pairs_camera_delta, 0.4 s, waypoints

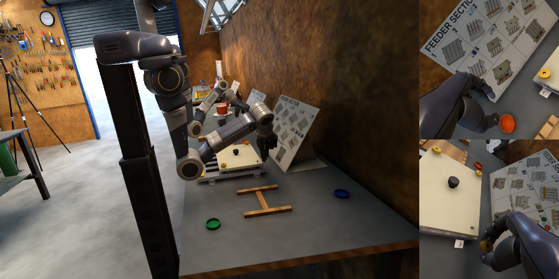R 226 71 977, 14 94 32, 32 -35 88, 18, tips 14 28 125, 25 61 126, 6 62 125, -10 42 56, -22 42 50. L 196 -99 1349, 13 93 33, -95 2 32, 27, tips 15 -26 124, 24 -68 126, 6 -68 125, -10 -41 66, -21 -39 59. Base. Camera 519, -14 -93 -33

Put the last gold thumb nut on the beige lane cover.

R: position x=-24 y=-8 z=+43 rotation rx=-0.1 ry=-6.3 rz=-2.2 grip=-15 thumb thumb_x=+2 thumb_y=+12 thumb_z=-3 index index_x=-2 index_y=-7 index_z=-2 middle middle_x=+0 middle_y=-3 middle_z=-1 ring ring_x=+0 ring_y=+0 ring_z=+0 little little_x=+0 little_y=+0 little_z=+0 | L: position x=+0 y=+0 z=+0 grip=-1 thumb thumb_x=+0 thumb_y=+0 thumb_z=+0 index index_x=+0 index_y=+0 index_z=+0 middle middle_x=+0 middle_y=+0 middle_z=+0 ring ring_x=+0 ring_y=+0 ring_z=-1 little little_x=+0 little_y=+0 little_z=+0 | base forward=+0 left=+0 turn_left=+0.0
